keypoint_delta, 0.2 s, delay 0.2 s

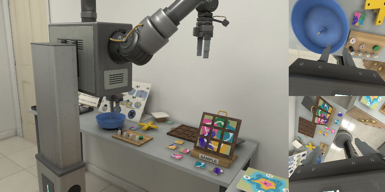R 254 77 1070, 0 100 0, 1 0 -100, 110. L -181 478 1490, 0 100 0, 77 0 -64, 38. Base. Camera 1415, 0 24 97, 100 -2 0

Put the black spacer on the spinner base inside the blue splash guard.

R500500500 L528529448509500515491500485 B500500500
